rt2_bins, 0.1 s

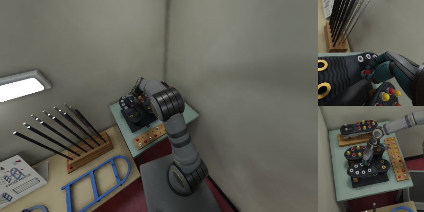R 563 154 939, 0 0 -100, 66 75 0, 10, tips 13 28 104, 20 50 105, 5 50 105. Base. Camera 14 134 1490, 63 -21 -75, -32 -95 0

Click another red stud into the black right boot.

0 128 128 128 128 128 128 255 128 126 130 128 128 128 128 129 129 128 128 128
